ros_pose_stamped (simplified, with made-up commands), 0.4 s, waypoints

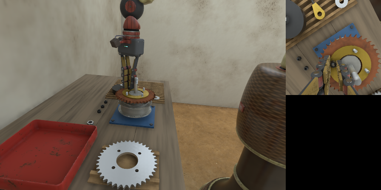R 680 151 128, 0 0 -100, -94 33 0, 14. Camera 465 744 356, 23 -89 -40, -96 -28 6
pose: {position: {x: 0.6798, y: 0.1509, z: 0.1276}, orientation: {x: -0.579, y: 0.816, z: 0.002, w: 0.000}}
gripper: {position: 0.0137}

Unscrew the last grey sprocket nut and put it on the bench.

pose: {position: {x: 0.6800, y: 0.1508, z: 0.1279}, orientation: {x: -0.616, y: 0.788, z: 0.003, w: -0.001}}
gripper: {position: 0.0091}
